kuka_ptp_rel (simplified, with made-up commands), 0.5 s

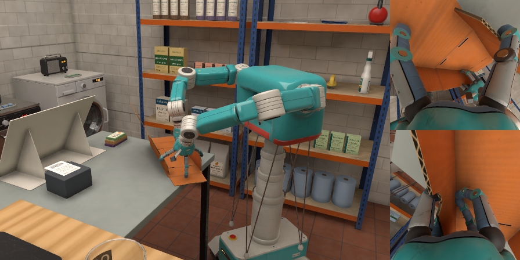R joints 91 28 -91 76 107 -77 113, 457 -61 812, -22 2 -98, 62 -77 -15, 6, tips 0 -11 119, 8 0 119, 0 9 119, -11 0 120. L joints 92 46 -101 75 -39 49 19, 544 106 857, -5 -57 -82, 100 -9 0, 126, tips 0 86 114, 88 0 114, 0 -88 113, -87 0 114. Torso joints 376. Base. Camera 976 1266 1424, -37 -87 -34, -92 39 2

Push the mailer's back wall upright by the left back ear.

R: PTP_REL {A1 0.07, A2 -2.60, A3 0.49, A4 -4.06, A5 0.29, A6 -0.93, A7 -1.28}
R: GRIP(3.6)
R: SET_thumb({thumb_x 0.0, thumb_y 1.5, thumb_z 0.0})
L: PTP_REL {A1 -0.29, A2 -0.72, A3 -0.37, A4 -0.82, A5 -0.33, A6 -0.57, A7 0.52}
